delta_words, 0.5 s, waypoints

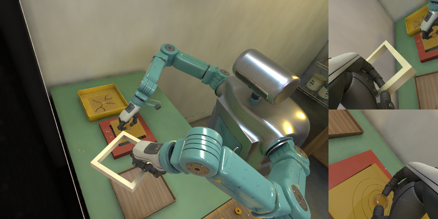R -54 733 629, 0 100 4, -74 2 -67, 12, tips 17 27 108, 18 62 109, 6 45 63. L 31 480 274, -1 100 0, 86 0 -50, 0, tips 18 -35 106, 18 -58 109, 6 -35 74. Base. Camera 782, 11 68 73, 99 -16 0

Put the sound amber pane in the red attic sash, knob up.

R right 1 down 17 near 1 ccw 1 close 12t499505496i502488494m500500500 L right 0t502486491i504516489m500500500
